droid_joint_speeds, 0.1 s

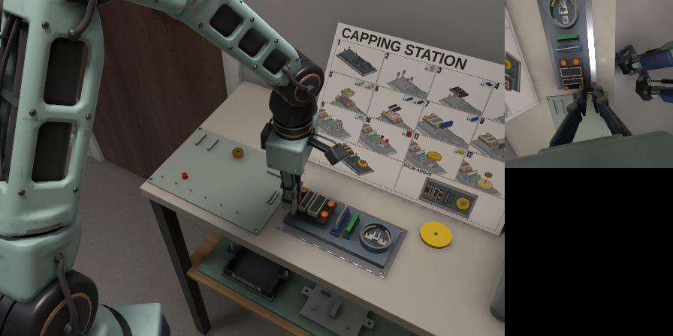R joints 28 30 -21 115 17 38 54, 338 -312 84, 0 1 -100, -91 42 0, 11. Torso joints 334. Base. Camera -205 -255 775, 67 1 -74, -5 -100 -6

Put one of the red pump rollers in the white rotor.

[0.67, 0.15, 0.24, -0.33, -0.15, 0.08, -0.29, 0.95, 0.001, 0.000, 0.000, 0.00]
